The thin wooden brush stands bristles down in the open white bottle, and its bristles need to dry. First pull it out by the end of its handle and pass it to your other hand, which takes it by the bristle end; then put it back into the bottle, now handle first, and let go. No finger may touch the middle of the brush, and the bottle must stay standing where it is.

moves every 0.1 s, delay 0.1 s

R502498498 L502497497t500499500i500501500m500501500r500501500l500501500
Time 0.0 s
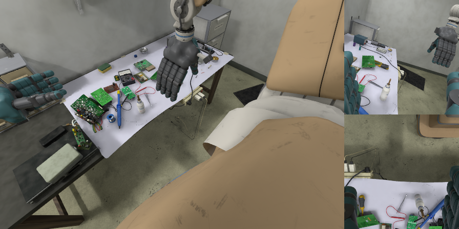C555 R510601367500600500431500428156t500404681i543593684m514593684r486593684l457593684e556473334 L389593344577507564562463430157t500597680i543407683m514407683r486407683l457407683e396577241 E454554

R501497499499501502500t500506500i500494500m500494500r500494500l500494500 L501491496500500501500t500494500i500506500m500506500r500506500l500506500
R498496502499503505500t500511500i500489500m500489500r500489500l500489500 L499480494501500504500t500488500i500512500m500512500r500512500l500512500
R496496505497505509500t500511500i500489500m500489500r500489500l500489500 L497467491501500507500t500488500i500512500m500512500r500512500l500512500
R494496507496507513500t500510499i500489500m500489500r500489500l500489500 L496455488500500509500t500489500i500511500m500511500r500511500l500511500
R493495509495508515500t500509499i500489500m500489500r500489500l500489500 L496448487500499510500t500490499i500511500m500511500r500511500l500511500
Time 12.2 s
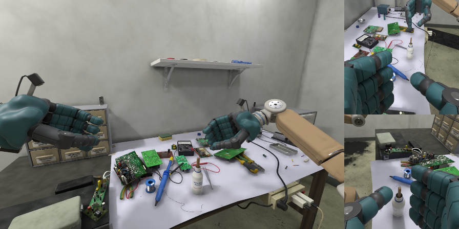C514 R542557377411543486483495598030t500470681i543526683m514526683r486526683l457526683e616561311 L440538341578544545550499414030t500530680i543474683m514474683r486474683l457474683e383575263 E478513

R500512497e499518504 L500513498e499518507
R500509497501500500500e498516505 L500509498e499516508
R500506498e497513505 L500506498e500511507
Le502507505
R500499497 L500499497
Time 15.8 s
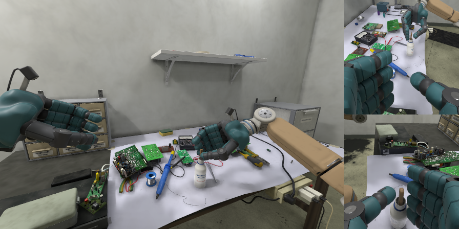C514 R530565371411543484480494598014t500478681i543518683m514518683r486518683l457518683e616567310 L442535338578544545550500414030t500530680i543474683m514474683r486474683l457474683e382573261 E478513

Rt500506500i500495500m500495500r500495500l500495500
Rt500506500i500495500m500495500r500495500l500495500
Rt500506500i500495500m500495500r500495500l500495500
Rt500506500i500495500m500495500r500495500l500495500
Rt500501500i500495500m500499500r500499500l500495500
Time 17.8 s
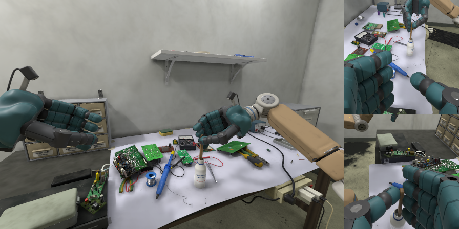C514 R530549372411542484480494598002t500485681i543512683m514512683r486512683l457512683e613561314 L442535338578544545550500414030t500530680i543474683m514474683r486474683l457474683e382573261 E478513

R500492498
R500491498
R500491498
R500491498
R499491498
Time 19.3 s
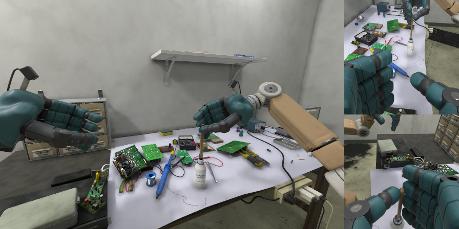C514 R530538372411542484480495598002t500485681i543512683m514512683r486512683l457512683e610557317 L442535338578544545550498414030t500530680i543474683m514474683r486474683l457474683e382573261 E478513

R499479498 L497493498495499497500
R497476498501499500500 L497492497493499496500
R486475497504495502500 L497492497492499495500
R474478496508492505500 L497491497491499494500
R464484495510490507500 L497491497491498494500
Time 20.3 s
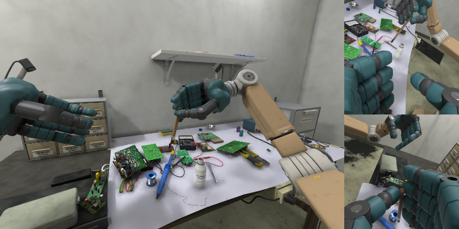C514 R504523366410533473460461583002t500485681i543512683m514512683r486512683l457512683e588558329 L439527336585540535550462422030t500530680i543474683m514474683r486474683l457474683e383566264 E478513

R475493484516495509500 L497490497490498494500
R478494483516497510500 L497490497490499494500
R481495482516498511500 L497491497491499494500
R483496482516499511500 L497492497491499494500
R484496480515499510500 L496491497491498494500
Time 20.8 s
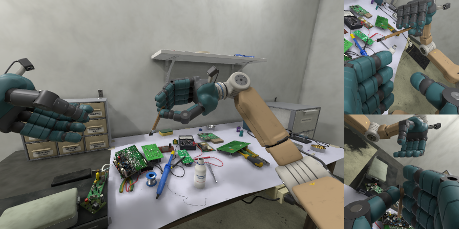C514 R492521358406524476466431564002t500485681i543512683m514512683r486512683l457512683e589564328 L438523335588536530546443433030t500530680i543474683m514474683r486474683l457474683e383563265 E478513

R485497479515500510500 L496490497491498494500
R485497478515500511500 L496491497490499494500
R485497478516500511500 L497491497490499494500
R485497479516500511500 L497491498491499494500
R486497479515500511500 L497491497491499494500
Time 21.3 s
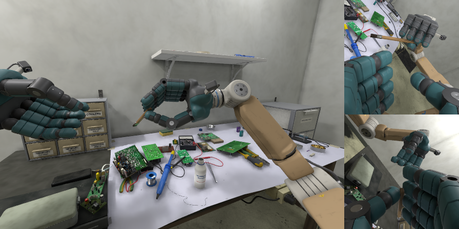C514 R483520346402511481483409537002t500485681i543512683m514512683r486512683l457512683e594570325 L436518335592531525540425447030t500530680i543474683m514474683r486474683l457474683e383560265 E478513

R486498479515500511500 L497491497490499494500
R486498479515500511500 L497491497490499494500
R486498479515500511500 L497491498491499494500
R487499479516500510500 L497491498491499494500
R488500478516500510500 L497491497491499495500
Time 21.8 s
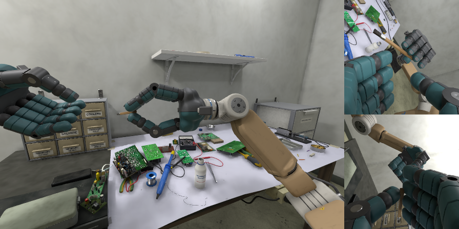C514 R476519336402497482500401512002t500485681i543512683m514512683r486512683l457512683e593578322 L434514334594525522532413462030t500530680i543474683m514474683r486474683l457474683e383559266 E478513

R489501478515500510500 L497491497491499495500
R491501478515501511500 L498492497491499495500
R492501478515501510500 L498493498493499496500
R494501480513501509500 L498494498494499496500
R496500483511501508500 L498494498495500497500
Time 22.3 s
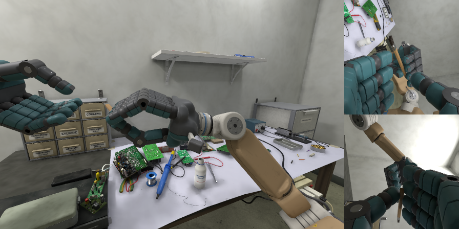C514 R471520324403482481521404482002t500485681i543512683m514512683r486512683l457512683e589590319 L433510333596520520524406477030t500530680i543474683m514474683r486474683l457474683e382557266 E478513

R498500487508501506500 L499496498497500498500
R499498491505501504500 L500496498498500499500
R500498495
L500498499
R501499499
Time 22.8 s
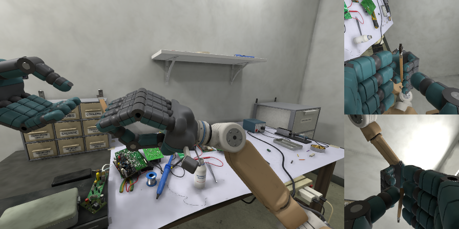C514 R470520321404479481525406476002t500485681i543512683m514512683r486512683l457512683e587594318 L433510333596519520523405480030t500530680i543474683m514474683r486474683l457474683e383557266 E478513

hold
hold
hold
hold
L502498499
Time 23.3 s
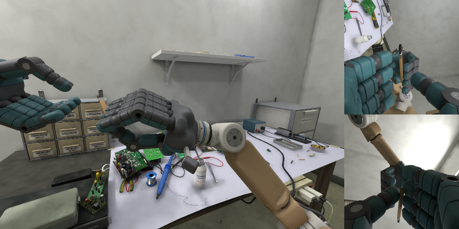C514 R470520321404479481525406476002t500485681i543512683m514512683r486512683l457512683e587594318 L433510333596519520523405480030t500530680i543474683m514474683r486474683l457474683e383557266 E478513

hold
hold
hold
L507500504
L514501509500500499500
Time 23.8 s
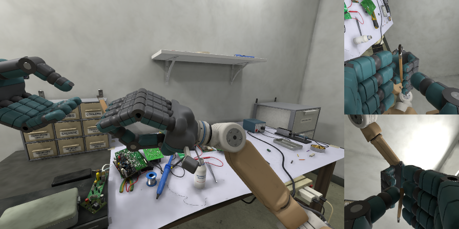C514 R470520321404479481525406476002t500485681i543512683m514512683r486512683l457512683e587594318 L434510334596519520523405480030t500530680i543474683m514474683r486474683l457474683e384557267 E478513

R501499500 L521501514
L523501516
L522501514
L519500511
L514499507
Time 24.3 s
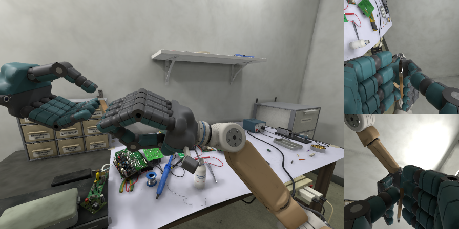C514 R470520321404479481525406476002t500485681i543512683m514512683r486512683l457512683e587594318 L446511343596518519522405480030t500530680i543474683m514474683r486474683l457474683e392558274 E478513

L510499505
hold
L501499499
hold
hold
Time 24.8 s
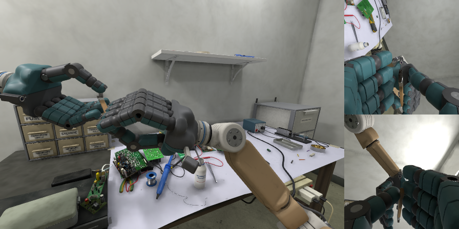C514 R470520321404479481525406476002t500485681i543512683m514512683r486512683l457512683e587594318 L448511344596518519522405480030t500530680i543474683m514474683r486474683l457474683e393558275 E478513

hold
hold
hold
L499498499
hold
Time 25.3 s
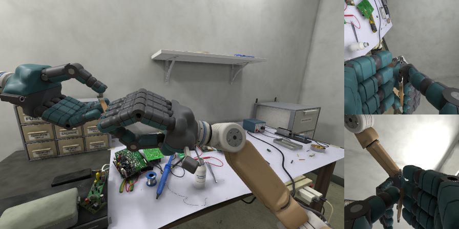C514 R470520321404479481525406476002t500485681i543512683m514512683r486512683l457512683e587594318 L447511344596518520522405480030t500530680i543474683m514474683r486474683l457474683e393558275 E478513

hold
hold
L501499498t500496500i500505500m500505500r500505500l500505500
L502500498499500500500
L502500499i500505500m500505500r500505500l500505500
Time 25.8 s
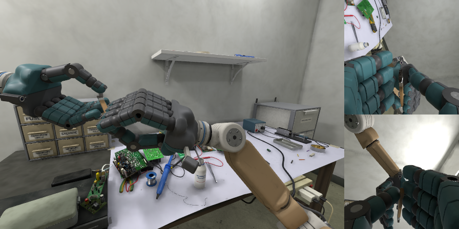C514 R470520321404479481525406476002t500485681i543512683m514512683r486512683l457512683e587594318 L448512344596518519522404481024t500527680i543477683m514477683r486477683l457477683e394558275 E478513

Lt500496500i500505500m500505500r500505500l500505500
Li500505500m500505500r500505500l500505500
Lt500496500i500505500m500505500r500505500l500505500
Lt500496501i500505500m500505500r500505500l500505500
Li500505500m500505500r500505500l500505500
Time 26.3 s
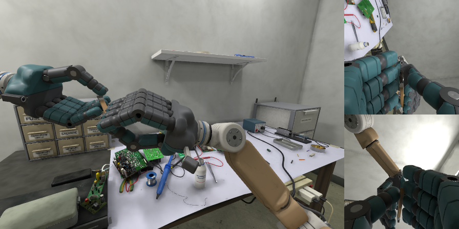C514 R470520321404479481525406476002t500485681i543512683m514512683r486512683l457512683e587594318 L448512345596518519522404481014t500523680i543484683m514484683r486484683l457484683e394558275 E478513

Lt500496500i500505500m500505500r500505500l500505500
Lt500495500i500505500m500505500r500505500l500505500
Lt500495500i500505500m500505500r500505500l500505500
Lt500495500i500505500m500505500r500501500l500505500
Lt500499500i500500499m500500499l500500499
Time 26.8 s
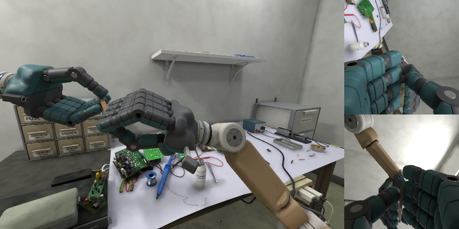C514 R470520321404479481525406476002t500485681i543512683m514512683r486512683l457512683e587594318 L448512345596519519522404481004t500519681i543490684m514490684r486490684l457490684e394558275 E478513

Lt500496498i500501499m500501499r500500499l500501499
L500498498t500494497r500502499
Lt500494497i500502499m500502499l500502499
Rt500506498i500497499m500497499r500497499l500497499 Lt500494498i500503499m500503499r500504499l500503499
Rt500502500i500499500m500499500r500499500l500499500 L500498498503500502500t500494498
